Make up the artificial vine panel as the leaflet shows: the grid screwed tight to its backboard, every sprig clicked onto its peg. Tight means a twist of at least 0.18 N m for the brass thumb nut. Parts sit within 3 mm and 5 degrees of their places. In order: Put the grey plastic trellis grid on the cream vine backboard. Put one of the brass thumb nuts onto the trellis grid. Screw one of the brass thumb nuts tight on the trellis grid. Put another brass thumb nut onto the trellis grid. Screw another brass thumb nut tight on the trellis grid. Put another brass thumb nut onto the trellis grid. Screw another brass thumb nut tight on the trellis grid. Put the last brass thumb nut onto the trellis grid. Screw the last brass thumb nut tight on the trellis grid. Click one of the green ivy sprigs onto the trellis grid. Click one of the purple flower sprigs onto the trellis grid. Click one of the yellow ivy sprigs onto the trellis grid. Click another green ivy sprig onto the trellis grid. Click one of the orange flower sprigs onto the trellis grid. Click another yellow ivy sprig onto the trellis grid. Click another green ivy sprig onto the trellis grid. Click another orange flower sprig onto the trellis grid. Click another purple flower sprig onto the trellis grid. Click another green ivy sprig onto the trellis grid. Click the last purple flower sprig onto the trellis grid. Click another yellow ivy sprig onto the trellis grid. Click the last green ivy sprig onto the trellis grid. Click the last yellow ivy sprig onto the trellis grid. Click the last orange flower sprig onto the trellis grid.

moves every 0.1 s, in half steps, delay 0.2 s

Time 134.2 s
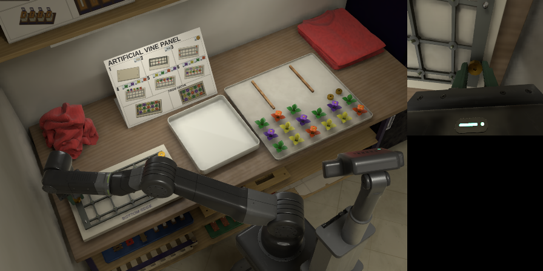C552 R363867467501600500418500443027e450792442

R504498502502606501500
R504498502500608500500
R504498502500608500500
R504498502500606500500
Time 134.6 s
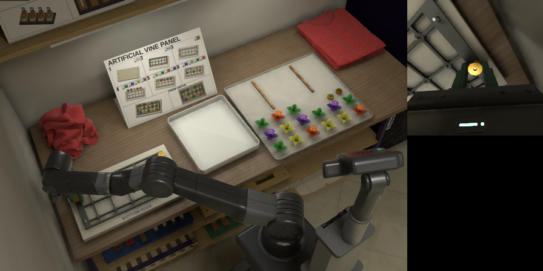C552 R363867467500600500401500517027e451792442

R504498502500606500500
R504498500500608500500
R504498500501608498500
R504498500501606498500
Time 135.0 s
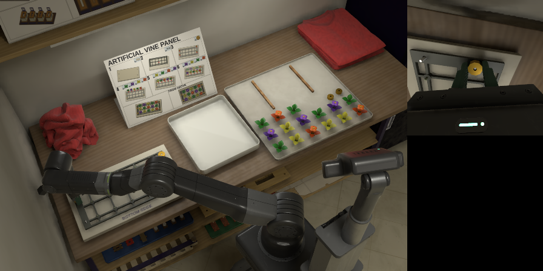C552 R362867467500600500442500582027e451792442

R504498500500606500500
R504498500500608500500
R504498500500608500500
R504498500500606500500
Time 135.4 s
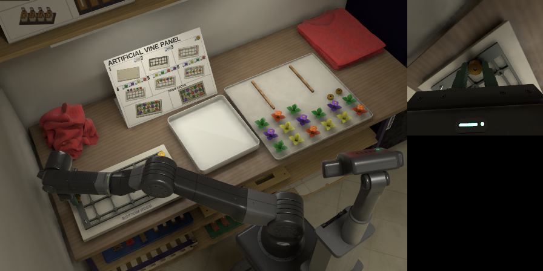C552 R362867467500600500507500600026e450792442

R504498500500606500500
R504498500500606500500
R504498500500606500500
R504498500500600500514
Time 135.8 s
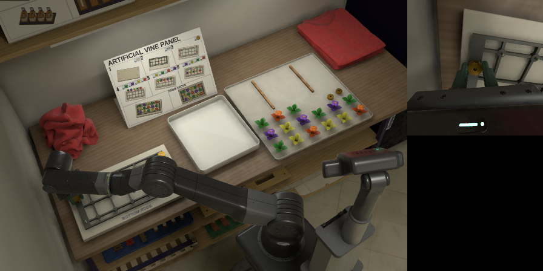C552 R363867467500600500582500557026e451792442

R504498500500562500508
R504498500501522498500
hold
R503498499500500500500
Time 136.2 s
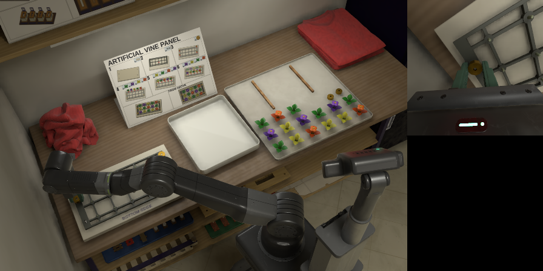C552 R363867467500600500600500504026e451792442

R503496499
R503496499500492500500
R503498499500456500500
R503498499500418500500
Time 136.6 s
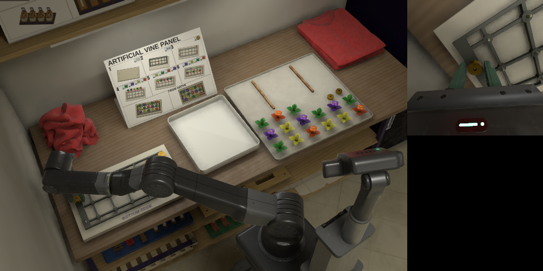C552 R363867468500600500600500504034e451792442

R503498499500398500500
R503498499500394500500
R503498499500394500500
R503498499500394500500
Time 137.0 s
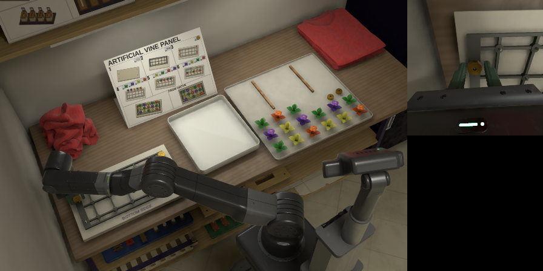C552 R363867467500600500580500560034e450792442

R503496499500394500500
R503498499500394500500
R503498499500394500500
R503498499500394500500
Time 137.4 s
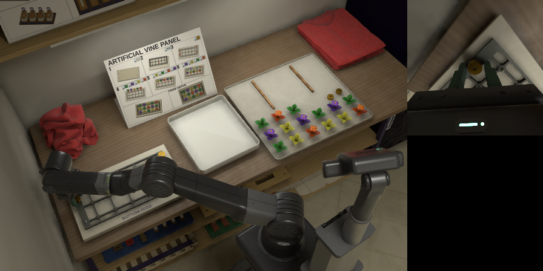C552 R363867467500600500514500599034e450792442

R503498499500394500500
R504498500500396500500
R504498502500396500500
R502496501500394500500
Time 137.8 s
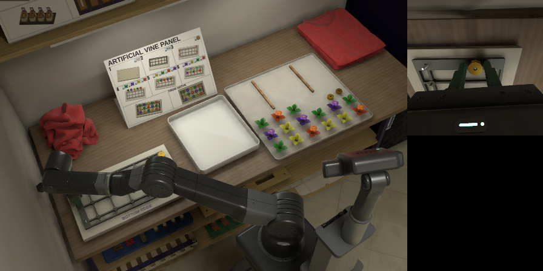C552 R363867467500600500440500580034e450792442

R503498499500394500500
R503498499500394500500
R503496499500394500500
R503496499500394500500
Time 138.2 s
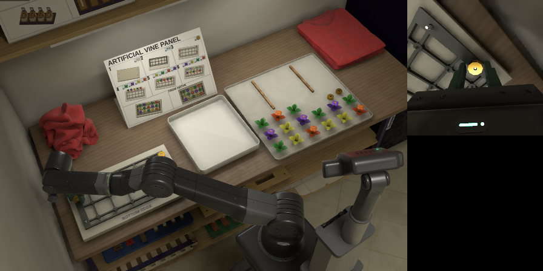C552 R363868467500600500401500515034e450792442

R503498499500394500500
R503498499500402500500
R503498499500438500500
hold
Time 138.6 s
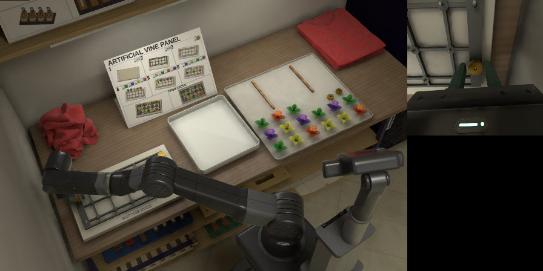C552 R363867467501600500420501441034e450792442

R502498501499496502500
R502498501499500502485
hold
hold
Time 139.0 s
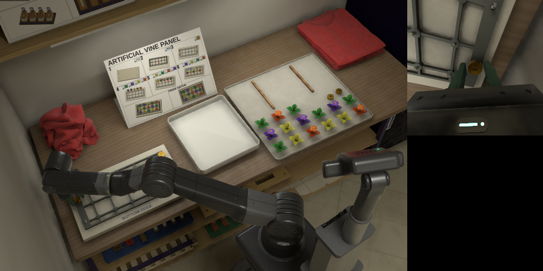C552 R363867467500600500432500427034e450792442

hold
hold
hold
hold
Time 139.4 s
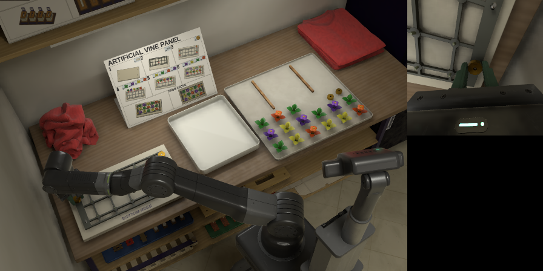C552 R363867467500600500432500427027e451792442

R504498500500500500492
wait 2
R504498500500544500500
R504498500500588500500
R504498500500604500500
R504498500500606500500
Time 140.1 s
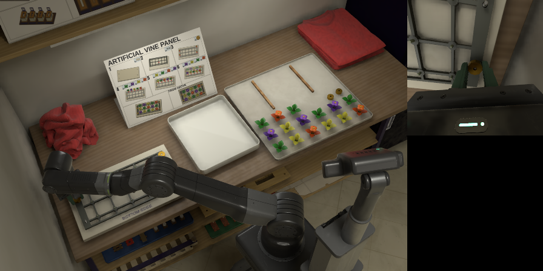C552 R363867467500600500418500443026e451792442

R504498500500608500500
R504496500500608500500
R503496499500606500500
R503496499500606500500
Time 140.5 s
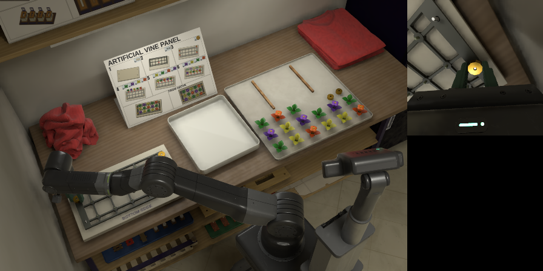C552 R363867467500600500401500517026e451792442

R503496499500606500500
R504496500500606500500
R504496500500606500500
R504496500500606500500
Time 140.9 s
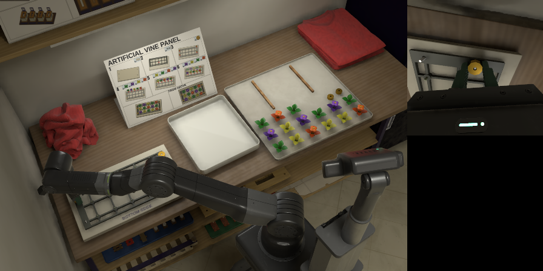C552 R363867467500600500442500582026e450792442

R504496500500606500500
R503496499500606500500
R503496499500606500500
R503496499500606500500
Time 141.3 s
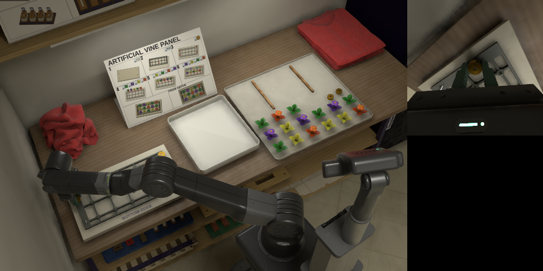C552 R363868467500600500517500599026e451792442

R504496500500606500500
R504496500500606500500
R504496500500606500500
R504496500500600500514
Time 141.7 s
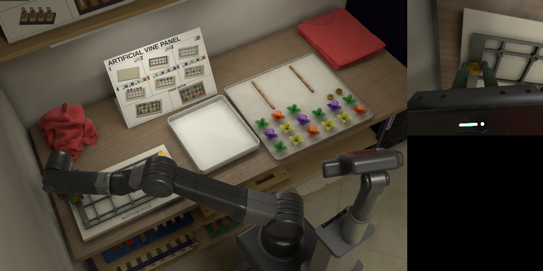C552 R363868467500600500582500557026e451792442

R504496500500562500508
R504496500501522498500
hold
R501500498500500500500
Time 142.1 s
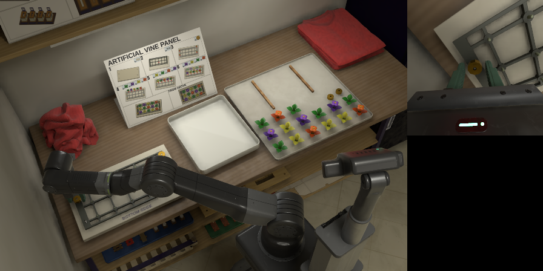C552 R363867467500600500600500504040e451791442

hold
R503498499500492500500
R504498500500456500500
R504498502500418500500
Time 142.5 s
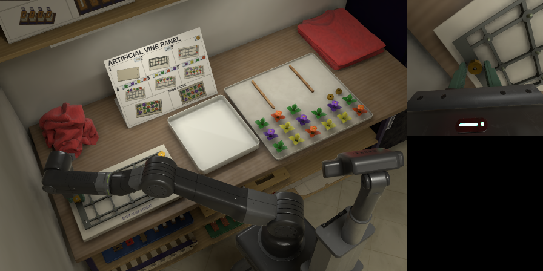C552 R363867467500600500600500504034e450792442

R502496501500398500500
R503498499500394500500
R503498499499394502500
R503496499499394502500
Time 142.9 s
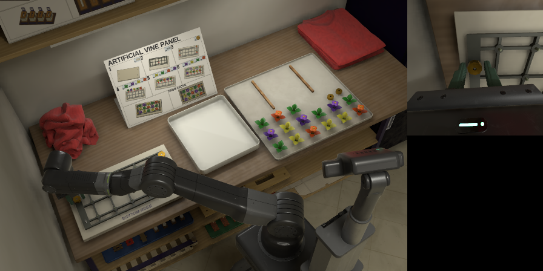C552 R363867467501600500580499560034e450792442

R503496499500394500500
R503498499500394500500
R503500499500394500500
R504498500500394500500
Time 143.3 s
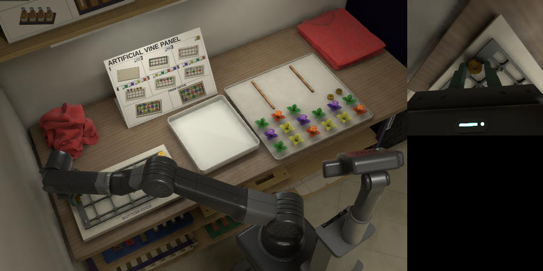C552 R363867467500600500514500599034e451792442

R503498499500394500500
R502496501500396500500
R502498501500396500500
R503498499500394500500
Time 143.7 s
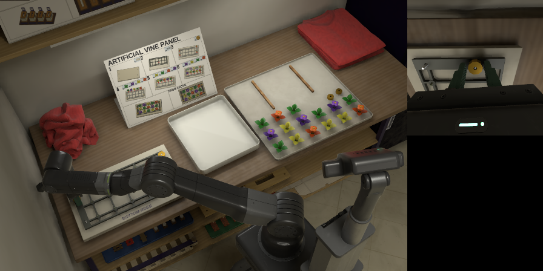C552 R363867467500600500440500580034e450792442

R503498499500394500500
R503498499499394502500
R503498499499394502500
R504496500500394500500
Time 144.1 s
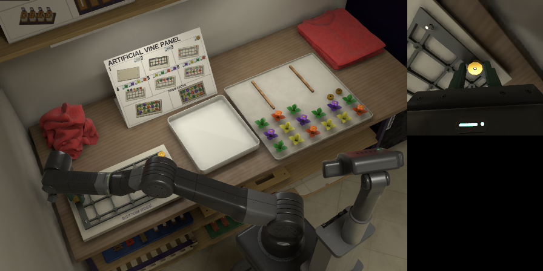C552 R363867467501600500401501514034e450792442

R503496499500394500500
R503498499500402500500
R503498499500438500500
hold
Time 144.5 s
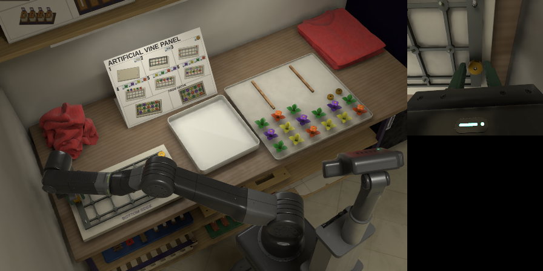C552 R363867467501600500420500440034e450792442

R503498499499496502500
R502498501499500502485
hold
hold
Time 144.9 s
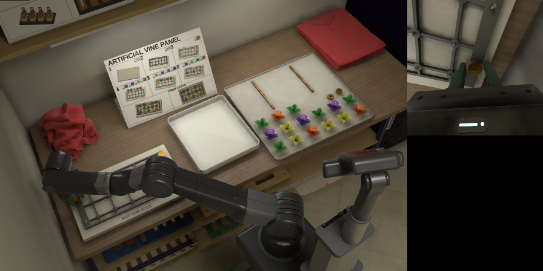C552 R363867467500600500432500426034e450792442

hold
hold
hold
hold
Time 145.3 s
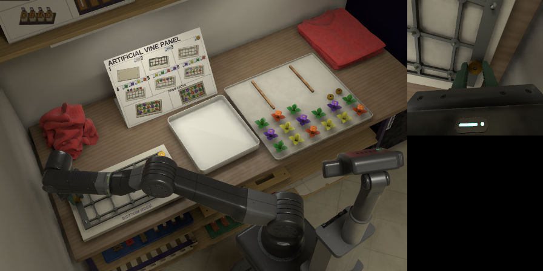C552 R363867467500600500432500427026e450792442

R504498500500500500493
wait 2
R504498500502546501500
R504498500500592500500
R503498499500610500500
R503498499500610500500
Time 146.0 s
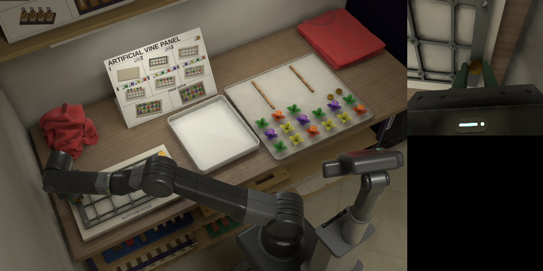C552 R363867467500600500423500436026e451792442

R504498500500610500500
R504498500500612500500
R504498500500612500500
R504498500500612500500
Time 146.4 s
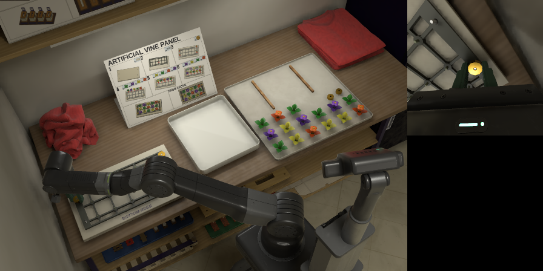C552 R363867467500600500402500522025e451791442

R504496500500610500500
R504496500500610500500
R504496500500612500500
R504496500500612500500
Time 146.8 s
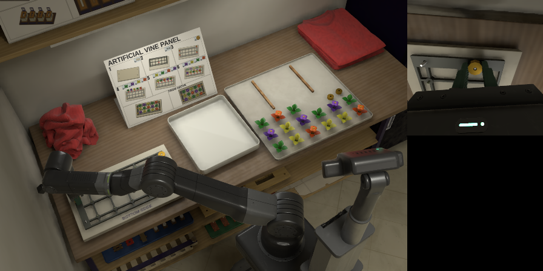C552 R363867467500600500450500587025e451791442

R504496500500612500500
R504496500500612500500
R504496500500612500500
R504496500500604500500
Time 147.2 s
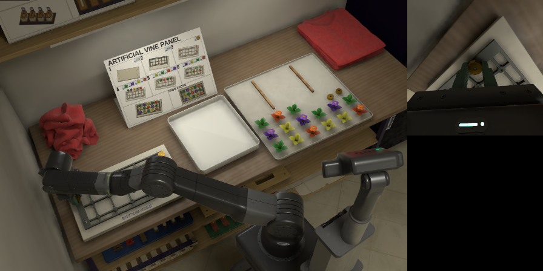C552 R363867467500600500530500595025e451792442

R504496500500566500500
R503496499500526500500
hold
hold
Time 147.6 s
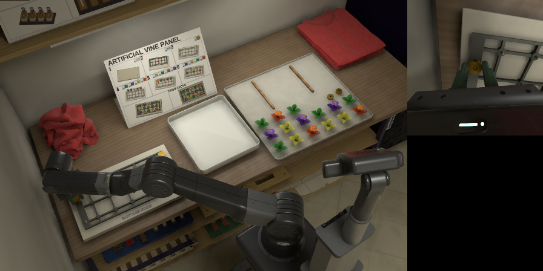C552 R363867467500600500578500563027e451792442

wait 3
R502496501
hold
hold
R502496501500534500500
R502496501500562500500
R504496500500550500500
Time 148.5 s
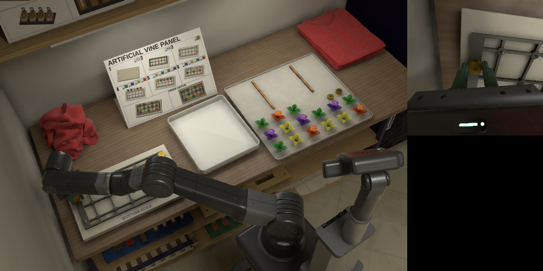C552 R363867467500600500578500562026e450792442

R504496500
hold
hold
R503496499502534501500
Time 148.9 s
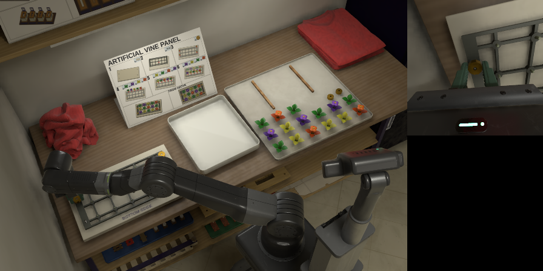C552 R363867467500600500593500536027e450792442

R503496499502562501500
R503496499500546500500
R503496499500516500500
hold
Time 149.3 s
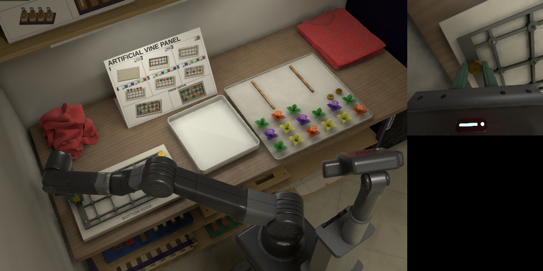C552 R363867467500600500599500514026e450792442

hold
R504496500500502500514
R504496500500502500510
hold
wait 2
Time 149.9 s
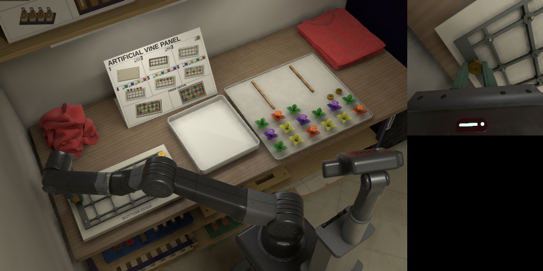C552 R363867467500600500600500507025e450792442

hold
R502500501500492500500
R502498501500456500500
R503498499500418500500
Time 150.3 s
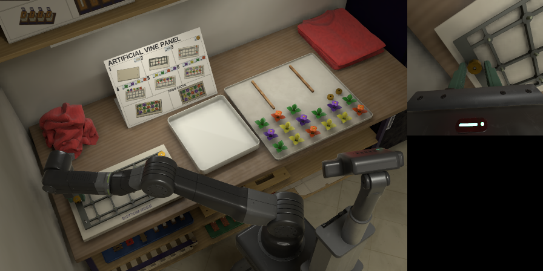C552 R363867467501600500600499507035e451792442

R503498499500398500500
R503498499500394500500
R503498499500394500500
R503498499500394500500
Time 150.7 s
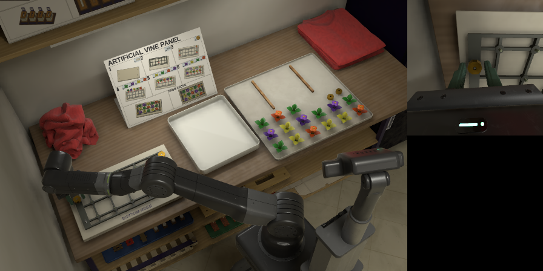C552 R363867467500600500578499562035e450792442

R503496499500394500500
R503498499500394500500
R503498499500394500500
R503498499500394500500
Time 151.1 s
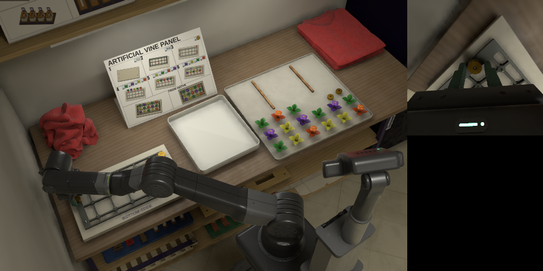C552 R363867467500600500511500599035e451792442

R503496499500394500500
R503498499500394500500
R502498501500396500500
R502498501500396500500
